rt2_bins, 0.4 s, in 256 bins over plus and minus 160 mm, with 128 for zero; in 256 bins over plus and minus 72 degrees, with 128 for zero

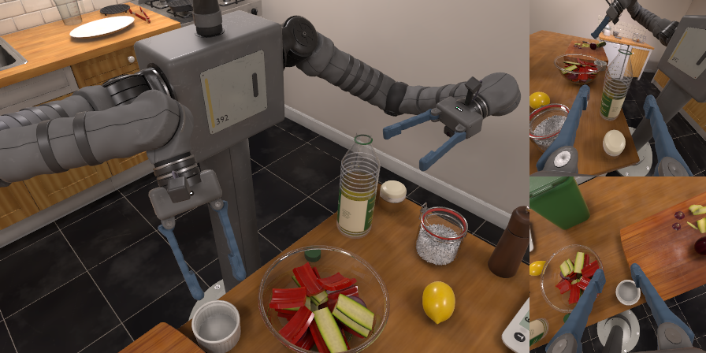R 482 -322 220, 56 -10 -82, -22 -97 -3, 52. L 455 197 199, -27 -93 -26, -96 26 6, 109. Camera 845 -486 728, -62 46 -63, 63 77 -6

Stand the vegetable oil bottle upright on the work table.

1 128 128 128 128 128 128 148 128 128 128 128 128 128 32
